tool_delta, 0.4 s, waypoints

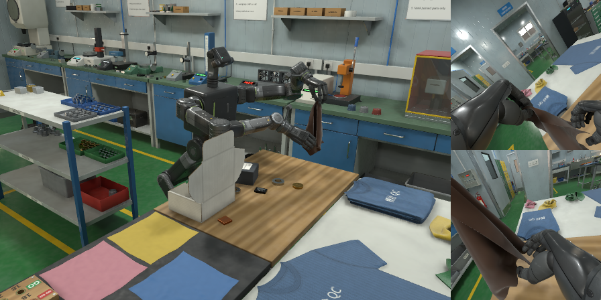R 432 652 1802, 57 64 51, 67 0 -74, 33, tips 15 23 125, 21 72 125, 4 71 125, -13 72 121, -28 74 109. L 479 457 1851, 23 91 -35, -52 42 75, 0, tips 15 -39 125, 22 -52 126, 5 -52 126, -13 -47 121, -28 -49 110. Base. Camera 1659, 0 36 93, 100 -1 0

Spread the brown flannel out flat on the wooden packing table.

R500500500500500500485t500508500i500494500m500492500r500492500l500492500 L500500500t503472487i498516493m500509496r500500500l500500500
